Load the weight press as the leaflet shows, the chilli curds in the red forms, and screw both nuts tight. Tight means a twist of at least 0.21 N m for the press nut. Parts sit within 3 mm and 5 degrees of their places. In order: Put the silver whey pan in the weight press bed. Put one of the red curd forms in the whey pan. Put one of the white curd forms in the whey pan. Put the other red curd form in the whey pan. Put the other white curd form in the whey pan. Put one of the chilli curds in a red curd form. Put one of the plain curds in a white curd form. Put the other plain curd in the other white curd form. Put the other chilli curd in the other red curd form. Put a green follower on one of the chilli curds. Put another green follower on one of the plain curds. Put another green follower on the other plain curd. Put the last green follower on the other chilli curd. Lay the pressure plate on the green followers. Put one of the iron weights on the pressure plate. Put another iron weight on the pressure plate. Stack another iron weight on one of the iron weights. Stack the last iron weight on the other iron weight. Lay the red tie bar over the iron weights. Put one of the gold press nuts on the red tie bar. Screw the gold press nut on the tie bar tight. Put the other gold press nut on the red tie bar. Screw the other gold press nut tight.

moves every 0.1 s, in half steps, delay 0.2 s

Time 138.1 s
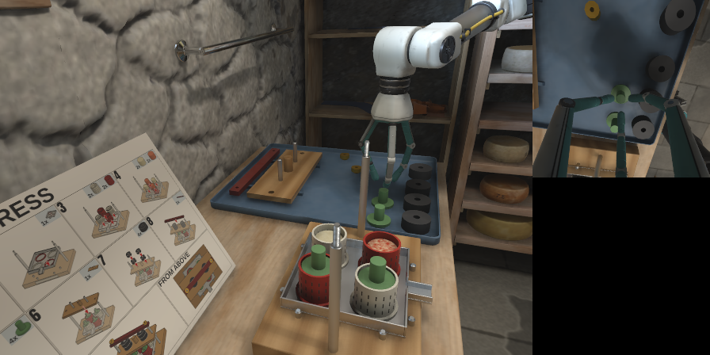C526 R561595438500600500575500433032t500478699i519511699m481511699e644500471

R500518496
R500532496
R500540498
R500540498
R500534498t500502500i498498500m501499500
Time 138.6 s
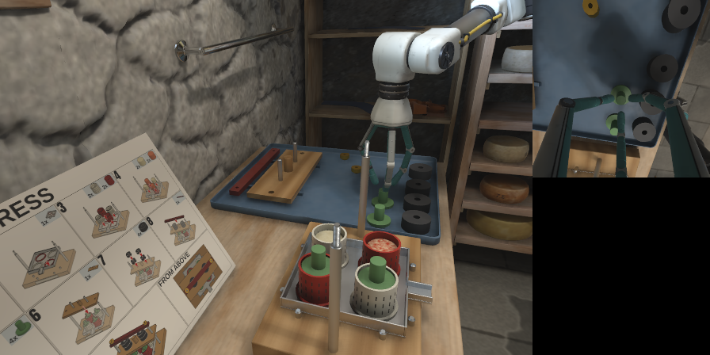C526 R561599438500600500575500433032t500478699i519511699m481511699e643501471

R500522498t500504500i496497500m503498500
R500514498
Rt500504501i496498500m503498501
Rt500504501i496498500m503498501
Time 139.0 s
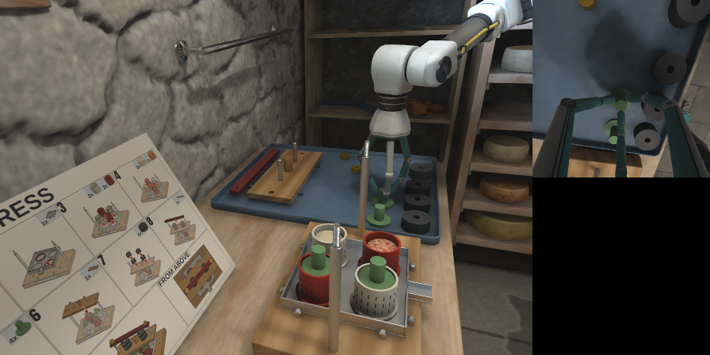C526 R561604438500600500575500433025t500482699i516509699m483510699e642503471

Rt500504500i496498500m504498500
Rt500501500i501500500m505498500
Rt500502499i499499499m502499499
Rt500508497i492495497m507496497
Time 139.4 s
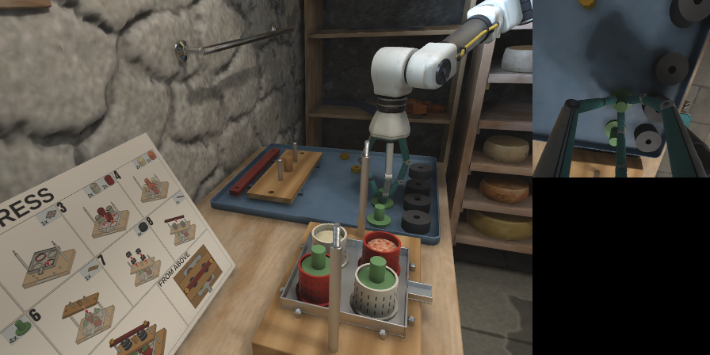C526 R561604438500600500575500433020t500484700i514508700m486508700e642503471

R502488496t500512496i485491495m512493495
R502472496
R489450487500496500500t500510497i487492495
R465434474500492500500m512492495
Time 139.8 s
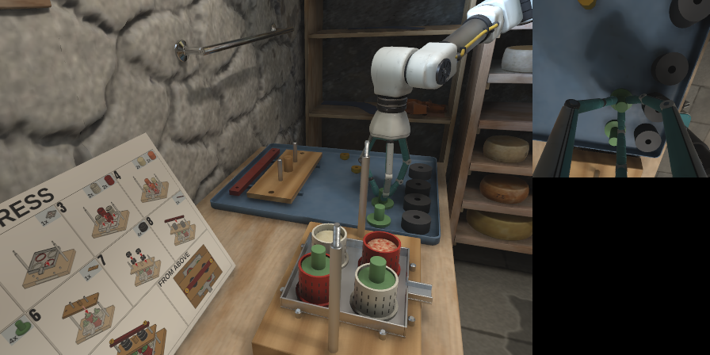C526 R561603438500600500575500433017t500486699i513508699m486508699e642503471

R439424454500488500500e440476498
R413424439502484500500
R402430430502480500500
R394436424500478500500
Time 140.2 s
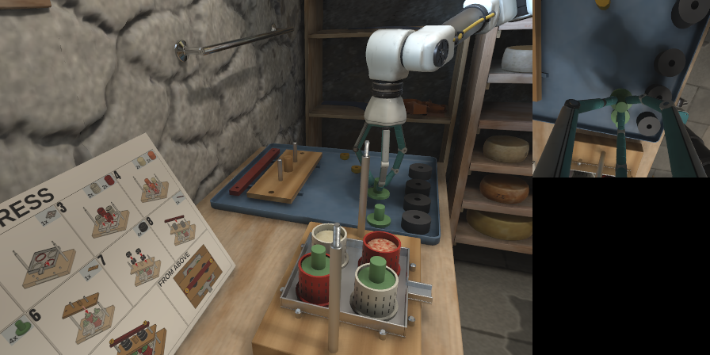C526 R553593432500600500578500437017t500486699i513508699m486508699e634500470

R395440420500476500500
R395444414500476500500
R401448406500476500500e380476459
R408450398500476500500
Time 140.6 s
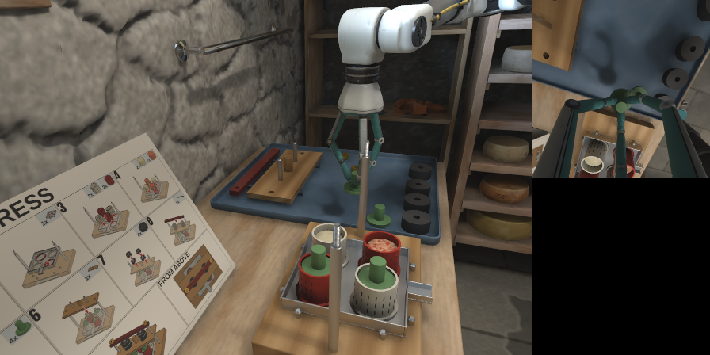C526 R536583420500600500585500448017t500486699i513508699m486508699e614497466

R422456387500476502500
R439462376500476502500
R460474367500478502500
R476484364500480500500
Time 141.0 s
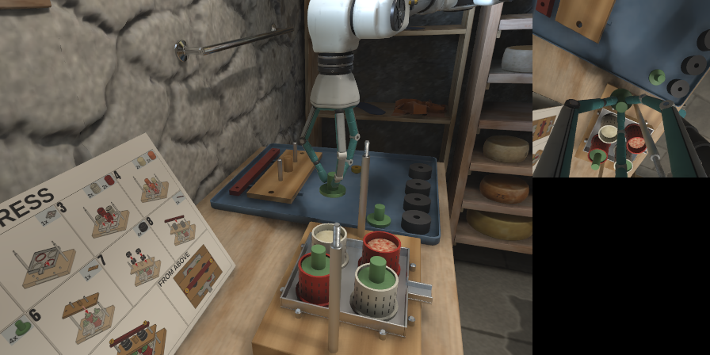C526 R523576403500600500592500460017t500486699i513508699m486508699e596494458

R487494377500484500500e431498450
R494502401e446500459
R498508434498494502500
R500512464
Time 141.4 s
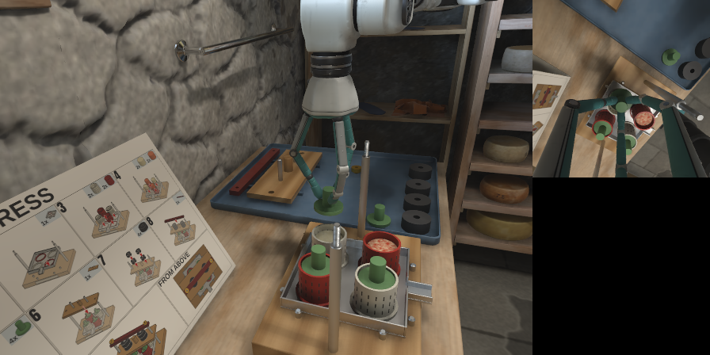C526 R519575384500600501595500469017t500486699i513508699m486508699e583493449

R501510486
R502508496
R502506498
hold
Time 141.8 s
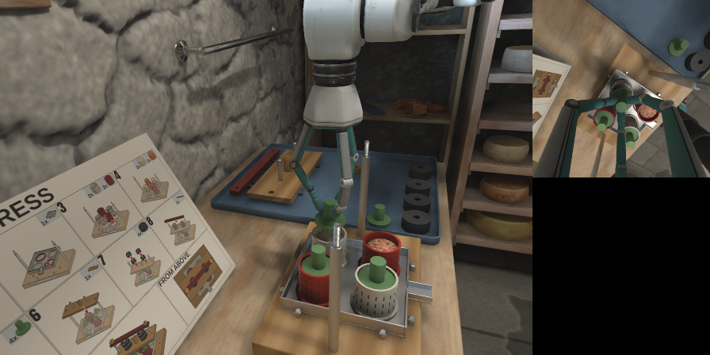C526 R519577380500600500595500470017t500486699i513508699m486508699e581494447

hold
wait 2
R500500498502500498500i487493495m512493496
R500504500
R500512500
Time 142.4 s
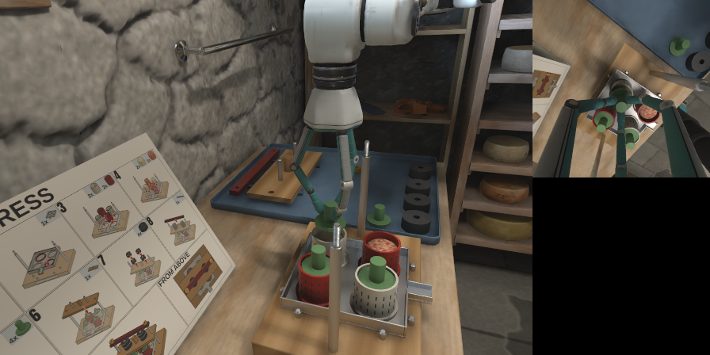C526 R519578380499600499595500470017t500486699i513508699m486508699e581495447

R500520500500500500500
R502526498
R502528498
R502528498
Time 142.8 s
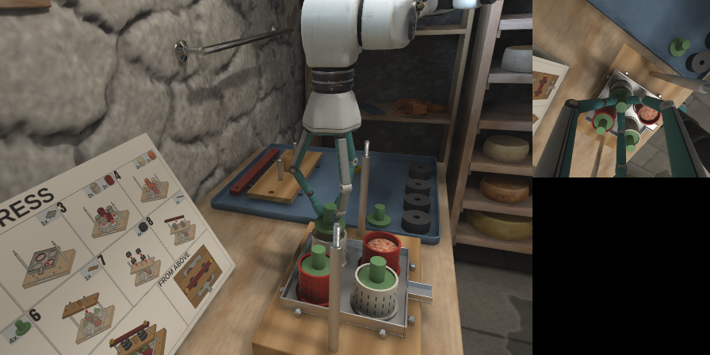C526 R519580380500600500595500470017t500486699i512508699m486508699e580496447

R502524496
R502516494
R502508492
R502502492t500509498i487492495m513494496
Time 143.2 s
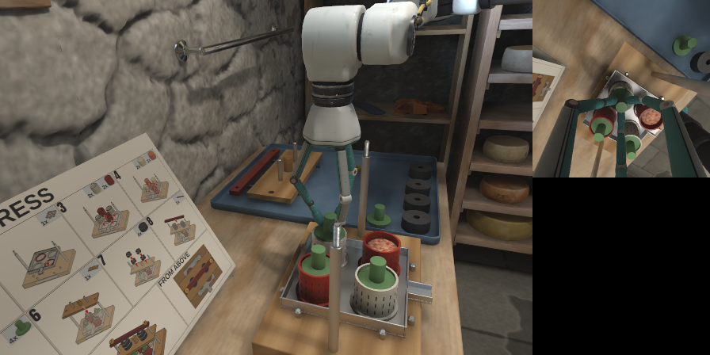C526 R519584380500600500595500470017t500486699i512508699m486508699e580499447

hold
hold
hold
R504500494
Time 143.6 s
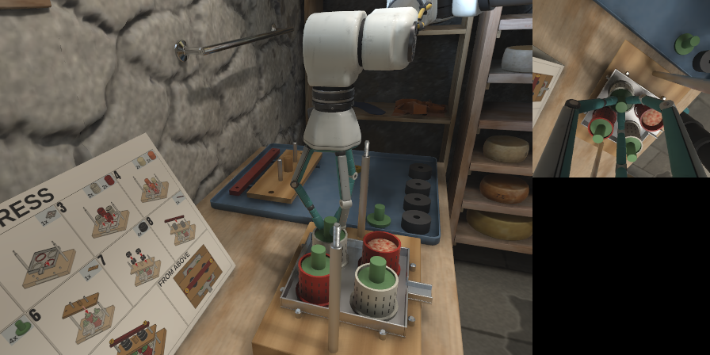C526 R519585380500600500595500470017t500486700i513508699m487508699e580499447

hold
hold
Rt500511496i485492494m514492494
Rt500512496i483491493m516491494
Rt500514495i481490492m517490493
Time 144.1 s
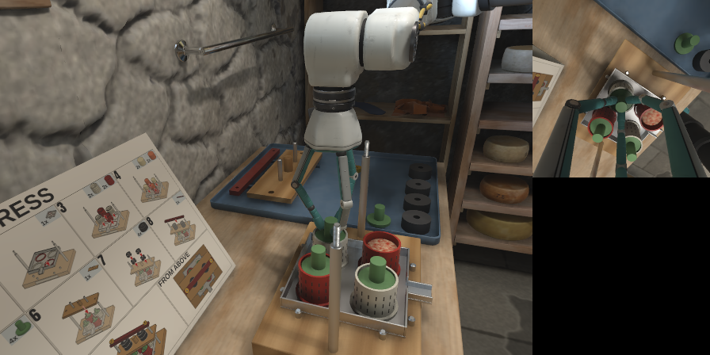C526 R519585379500600500595500470017t500486699i513507699m487508699e580499447

Rm517491493
hold
R502498496t500507498i491495497m509495497
Rt500499500i500499500m500499500
R502496496t500499500i501500500m499500500
R502494496t500499500i501501500m499501500
R500486498t500499500i501502500m498502500
R500472498t500498500i502502500m498502500
R501456512t500494500i505503500m495503500
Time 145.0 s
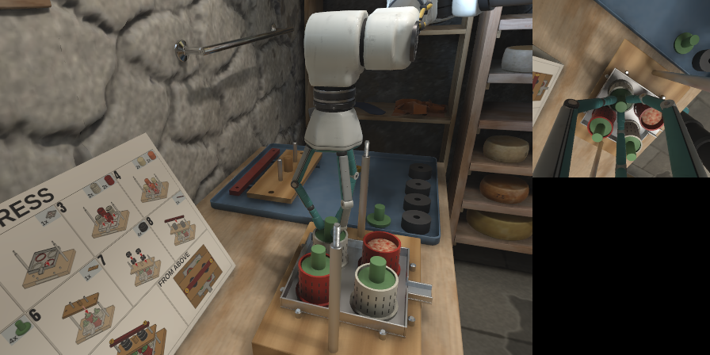C526 R520585379500600500595500470021t500483700i515508699m485508700e580499447

R500442534500502500500i504502500m497502500
R500442568500506500500t500497500m498501500e544466535
R500454598500510500500
R501470620500512500500
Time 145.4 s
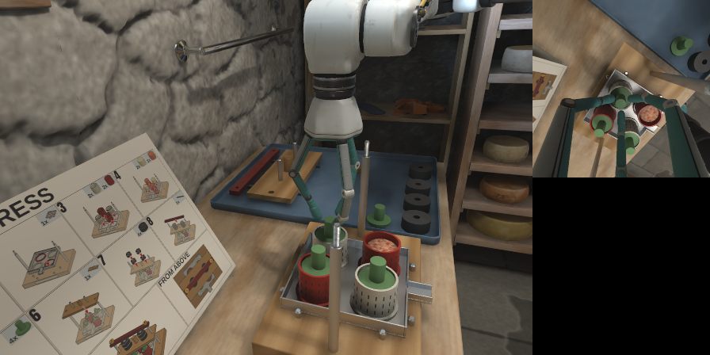C526 R519578382500600500595500469031t500478700i519511699m481511700e583495449

R502484628500514500500
R512494631502514500500
R527506626502516500500
R552520609502516500500e591508547
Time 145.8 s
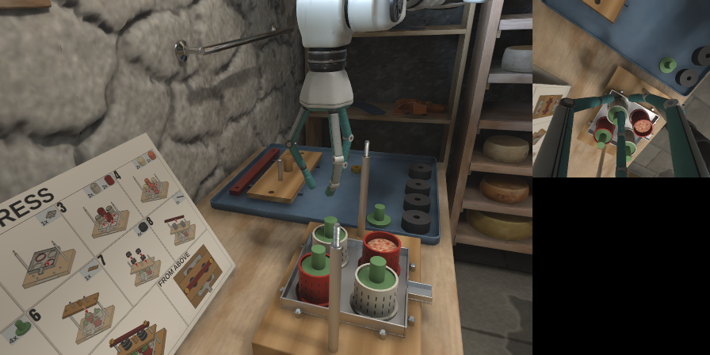C526 R519574401500600499593500463032t500478700i519511699m481511700e594493457

R579536585502516500500
R599550554500516500500
R613558525500516500500
R614562503500514500500
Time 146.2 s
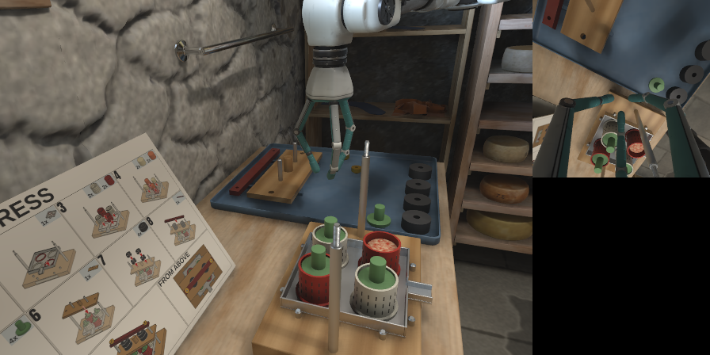C526 R527578418500600500589500455032t500478700i519511699m481511700e609495464

R613564491502512500500
R599558488502510498500
R577550490
R551538493500504500500
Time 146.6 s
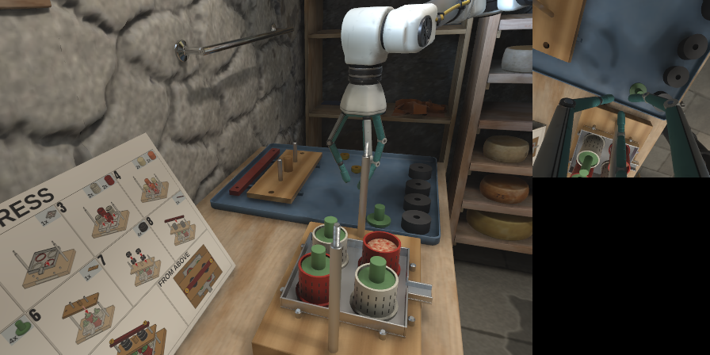C526 R545588420500600500586500448032t500478700i519511699m481511700e623500468

R526524496
R510514497
R504504496
hold
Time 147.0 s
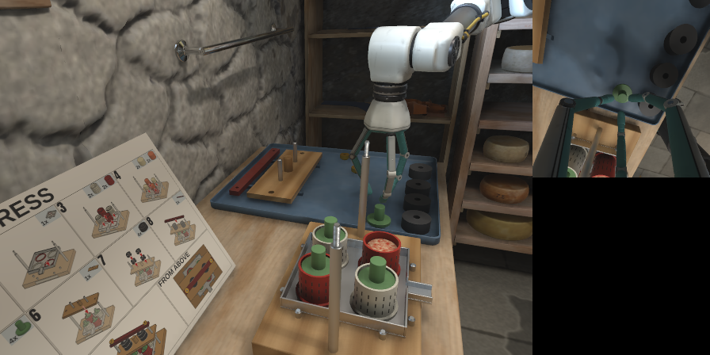C526 R553594419500600500584500446032t500478700i519511699m481511700e628502469

hold
R500508498500500498500
R500520498e496500500
R500534498
R500540498
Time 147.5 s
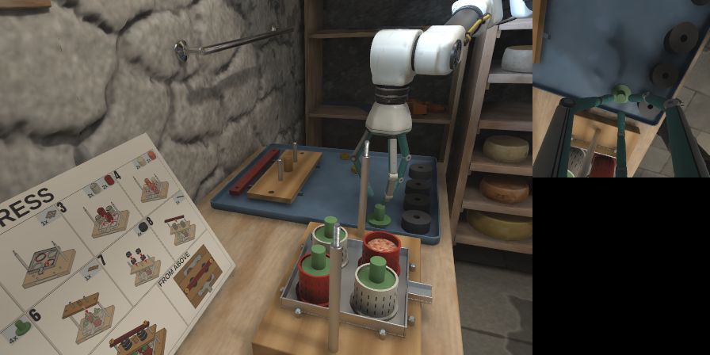C526 R553595419500600500584500446032t500478700i519511699m481511700e627502469

R500538498
R502534498t500503500i498498500m503498500
R500524498t500505500i496497500m504497500
Rt500505500m504497500
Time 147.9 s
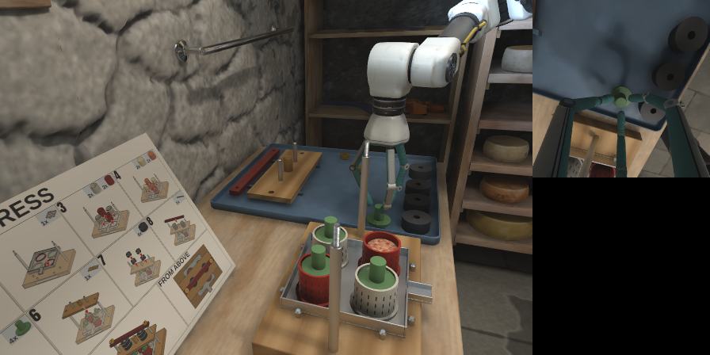C526 R553602419501600500584499446032t500478700i519511699m481511700e626504469

Rt500505500i496498500m505498500
R502500498t500505500i496498500m505498500
Rt500505500i496498500m505498500
Rt500504498i495497498m505497498
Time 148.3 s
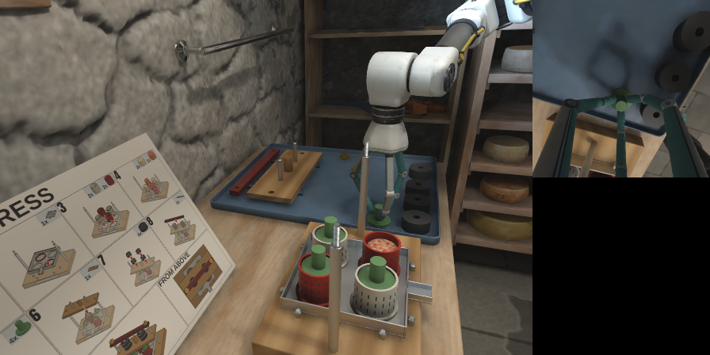C526 R553604419501600500584500446020t500484700i515508700m486508700e625505469

Rt500509496i489493495m511493495
Rt500513494i482490492m517489492
hold
R500496496t500513496m517490493
R500480496i483490493
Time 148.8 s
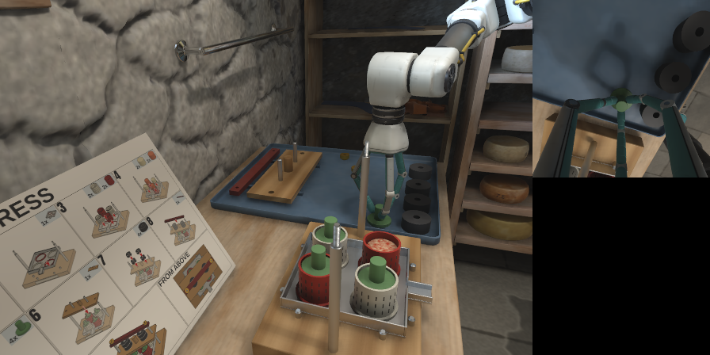C526 R553604419501600500584500446017t500486699i514508699m488507699e625505469

R500460496t500512496
R500426496500496500500
R500398492500494500500
R499374486500488500500
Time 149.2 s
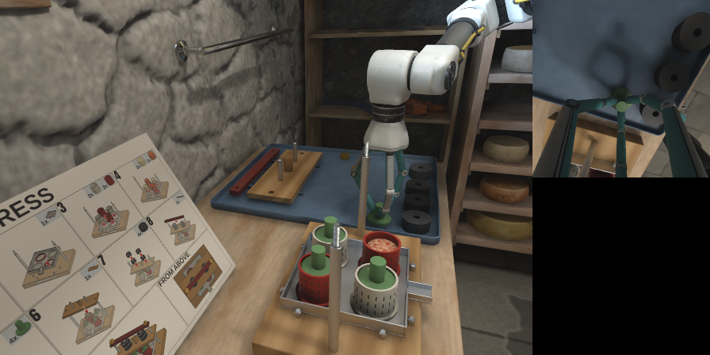C526 R553601419501600500584500446017t500486699i513508699m488507699e626503469

R499362478500484500500e506450502
R498358466500480500500e494442500
R497360454500478500500
R494368436500476498500
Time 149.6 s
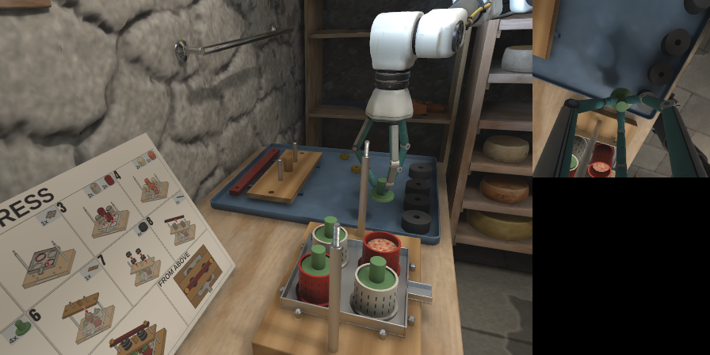C526 R553582417500600500588500452017t500486699i513508699m488507699e627496469

R491378419500476498500
R488394401500474498500
R483412387500476500500
R475446374500474500500e398460460
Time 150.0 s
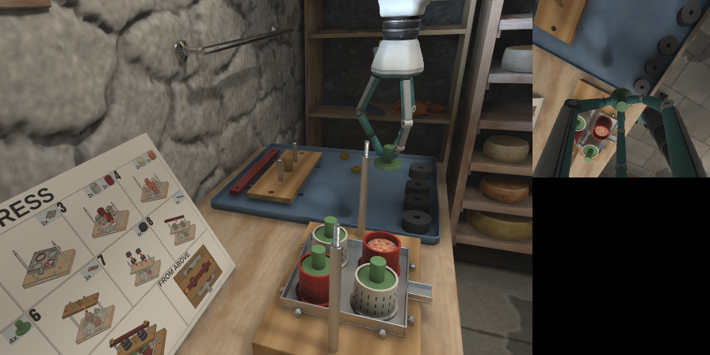C526 R552562408500600500593500463017t500486699i513508699m488507699e619487467

R470482370500476500500e389474451
R463530380500476500500e393500452
R460570395500478500500e403528454
R461598416498480500500
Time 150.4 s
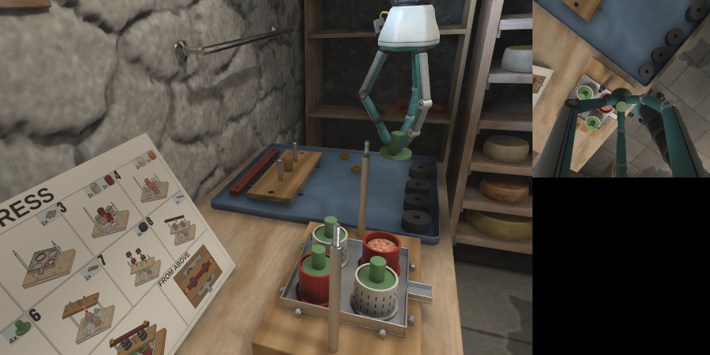C526 R548554389500600501597500477017t500486699i513508699m488507699e600482459

R464606430498482500500m518491493
R473590448
R482568461500492502500
R491544477500496502500
